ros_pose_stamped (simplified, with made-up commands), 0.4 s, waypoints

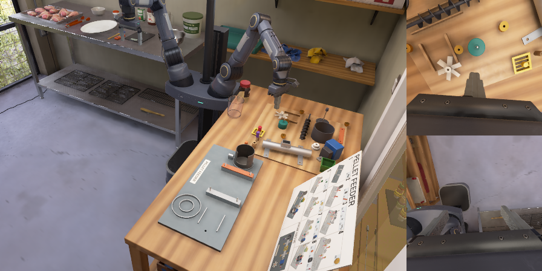R 298 -341 249, 0 0 -100, 0 -100 0, 110. L 315 547 99, 7 11 -99, 90 -44 2, 0. Base. Camera 1648 719 910, -72 -31 -62, -43 90 5
right_pose: {position: {x: 0.2980, y: -0.3409, z: 0.2488}, orientation: {x: 1.000, y: 0.000, z: -0.001, w: 0.000}}
right_gripper: {position: 0.1100}
left_pose: {position: {x: 0.3146, y: 0.5473, z: 0.0994}, orientation: {x: -0.845, y: -0.531, z: -0.061, w: 0.027}}
left_gripper: {position: 0.0000}
base: {forward: 0.0000, left: 0.0000, turn_left: 0.000}

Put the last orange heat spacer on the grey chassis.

right_pose: {position: {x: 0.2981, y: -0.3409, z: 0.2488}, orientation: {x: 1.000, y: 0.000, z: -0.001, w: 0.000}}
left_pose: {position: {x: 0.2776, y: 0.6801, z: 0.0917}, orientation: {x: -0.853, y: -0.509, z: -0.108, w: 0.052}}
base: {forward: 0.0000, left: 0.0002, turn_left: 0.000}
